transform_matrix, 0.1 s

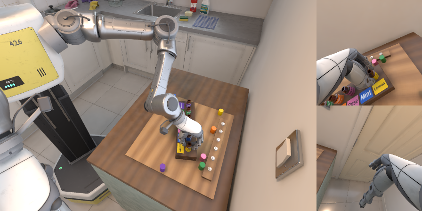R 661 -26 327, 0 0 -100, 100 0 0, 104, tips 9 -10 133, 25 112 135, 7 113 135, -11 113 131. L 656 400 73, 6 -2 -100, -76 -65 -3, 21, tips 15 -29 134, 26 -69 136, 7 -63 135, -11 -46 60. Base. Camera 843 67 699, -52 44 -73, 64 77 0
right matrix: 0.000 1.000 -0.002 0.661 1.000 0.000 -0.002 -0.026 -0.002 -0.002 -1.000 0.327; gripper: 0.104; thumb: 0.009 -0.010 0.133; index: 0.025 0.112 0.135; middle: 0.007 0.113 0.135; ring: -0.011 0.113 0.131
left matrix: 0.643 -0.763 0.062 0.656 -0.764 -0.645 -0.024 0.400 0.058 -0.032 -0.998 0.073; gripper: 0.021; thumb: 0.015 -0.029 0.134; index: 0.026 -0.069 0.136; middle: 0.007 -0.063 0.135; ring: -0.011 -0.046 0.060
base: 0.000 0.000 0.000

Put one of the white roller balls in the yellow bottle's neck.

right matrix: 0.000 1.000 -0.003 0.661 1.000 0.000 -0.002 -0.026 -0.002 -0.003 -1.000 0.327
left matrix: 0.643 -0.763 0.062 0.656 -0.764 -0.645 -0.024 0.401 0.059 -0.032 -0.998 0.087; gripper: 0.040; thumb: 0.014 -0.020 0.134; index: 0.026 -0.078 0.136; middle: 0.007 -0.078 0.135; ring: -0.011 -0.045 0.067
